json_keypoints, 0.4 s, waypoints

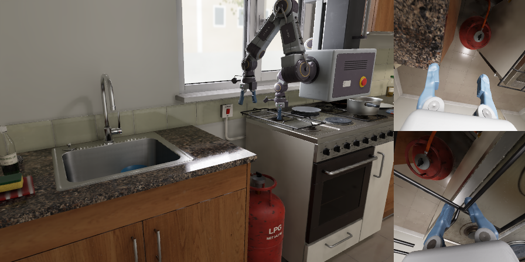R 375 -50 232, 0 -1 -100, 76 -65 0, 20. L 254 295 379, 0 0 -100, 0 -100 0, 72. Base. Camera -777 1156 616, 84 -47 -28, -49 -87 -2
{"right": {"points": [374.5, -49.8, 351.8, 359.3, -37.3, 231.8, 389.7, -63.4, 231.9]}, "left": {"points": [253.8, 295.2, 498.5, 253.7, 249.3, 378.5, 253.7, 341.3, 378.6]}, "base": [0.0, 0.0, 0.000]}

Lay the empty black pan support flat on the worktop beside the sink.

{"right": {"points": [360.4, 55.3, 353.7, 352.3, 62.1, 233.7, 368.0, 48.8, 233.6]}, "left": {"points": [254.1, 295.3, 498.6, 254.0, 249.2, 378.6, 254.1, 341.2, 378.5]}, "base": [0.0, 0.8, 0.000]}
